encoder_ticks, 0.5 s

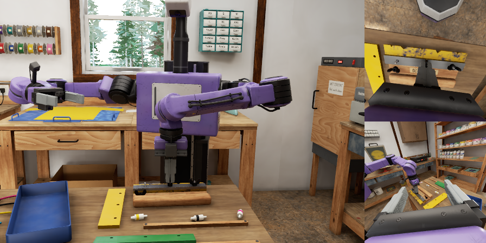R joints 137 93 48 110 153 64 -101, 481 -267 274, 32 95 -7, 95 -31 5, 94. L joints 101 28 78 99 68 97 -126, 479 54 54, 0 0 -100, -23 97 0, 3. Torso joints 650. Camera 1383 243 413, -97 -17 -20, -17 98 2
3609,3106,2593,3297,3794,2776,904,94,3194,2362,2930,3175,2827,3155,610,3,650

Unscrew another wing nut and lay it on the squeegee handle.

3608,3105,2593,3296,3795,2777,903,94,3121,2369,3007,3172,2737,3231,1460,0,650
